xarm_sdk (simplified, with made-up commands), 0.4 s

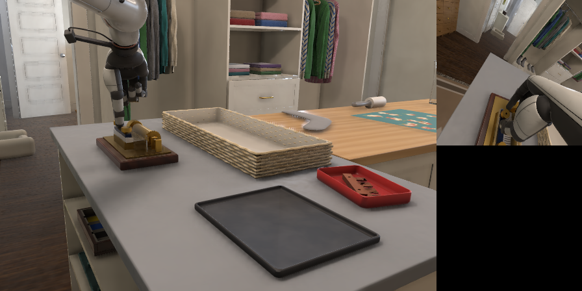R 721 27 94, 0 -1 -100, 85 53 -1, 15, tips 21 41 177, 22 93 178, 9 62 105, -14 57 94, -30 55 85. Camera -135 -503 287, 92 28 -26, 29 -96 2
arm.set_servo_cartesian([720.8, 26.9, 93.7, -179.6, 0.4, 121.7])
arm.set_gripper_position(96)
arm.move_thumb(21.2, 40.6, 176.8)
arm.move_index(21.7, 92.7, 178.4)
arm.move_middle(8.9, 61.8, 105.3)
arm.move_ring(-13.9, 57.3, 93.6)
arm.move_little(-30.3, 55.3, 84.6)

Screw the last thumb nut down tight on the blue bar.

arm.set_servo_cartesian([720.8, 26.9, 93.8, -179.6, 0.4, 121.7])
arm.set_gripper_position(0)
arm.move_thumb(22.3, 54.5, 173.8)
arm.move_index(23.0, 78.6, 175.4)
arm.move_middle(8.9, 60.9, 100.2)
arm.move_ring(-13.9, 57.3, 89.6)
arm.move_little(-29.3, 55.8, 80.5)
